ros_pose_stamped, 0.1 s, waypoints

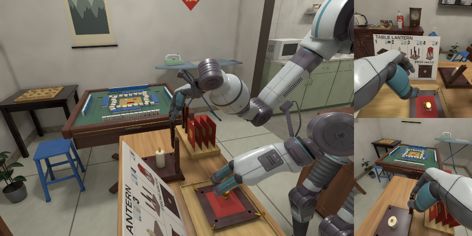R 729 -266 231, 46 1 -89, -5 -100 -4, 5, tips 22 39 153, 24 72 155, 9 56 79. L 663 112 208, 14 -53 -84, -97 -24 -1, 57, tips 22 -20 153, 30 -97 154, 5 -97 154. Camera 888 447 576, -22 -87 -44, -97 26 -3
right_pose: {position: {x: 0.7288, y: -0.2658, z: 0.2306}, orientation: {x: -0.971, y: 0.030, z: -0.235, w: 0.013}}
right_gripper: {position: 0.0049}
right_thumb: {thumb_x: 0.0224, thumb_y: 0.0387, thumb_z: 0.1533}
right_index: {index_x: 0.0242, index_y: 0.0720, index_z: 0.1552}
right_middle: {middle_x: 0.0089, middle_y: 0.0559, middle_z: 0.0788}
left_pose: {position: {x: 0.6635, y: 0.1121, z: 0.2076}, orientation: {x: 0.756, y: -0.590, z: 0.227, w: 0.173}}
left_gripper: {position: 0.0566}
left_thumb: {thumb_x: 0.0216, thumb_y: -0.0195, thumb_z: 0.1528}
left_index: {index_x: 0.0300, index_y: -0.0965, index_z: 0.1543}
left_middle: {middle_x: 0.0053, middle_y: -0.0966, middle_z: 0.1544}

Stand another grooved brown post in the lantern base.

right_pose: {position: {x: 0.7351, y: -0.2625, z: 0.2105}, orientation: {x: -0.970, y: 0.059, z: -0.235, w: 0.007}}
right_gripper: {position: 0.0000}
right_thumb: {thumb_x: 0.0242, thumb_y: 0.0485, thumb_z: 0.1511}
right_index: {index_x: 0.0261, index_y: 0.0623, index_z: 0.1521}
right_middle: {middle_x: 0.0089, middle_y: 0.0550, middle_z: 0.0788}
left_pose: {position: {x: 0.6631, y: 0.1114, z: 0.2076}, orientation: {x: 0.759, y: -0.587, z: 0.227, w: 0.170}}
left_gripper: {position: 0.0572}
left_thumb: {thumb_x: 0.0216, thumb_y: -0.0194, thumb_z: 0.1528}
left_index: {index_x: 0.0300, index_y: -0.0974, index_z: 0.1543}
